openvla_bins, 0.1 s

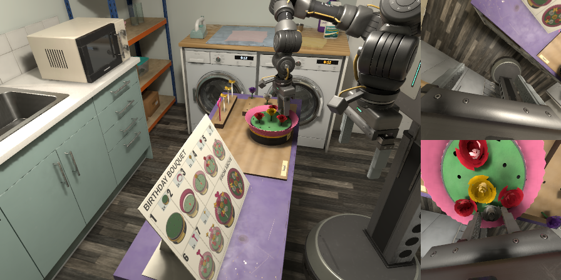R 303 -124 1253, 14 80 58, -24 -54 81, 44. L 307 29 628, 4 82 57, -11 -56 82, 110. Camera 739, -4 -82 -57

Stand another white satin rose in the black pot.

126 114 129 128 121 123 114 128 128 128 128 128 128 255
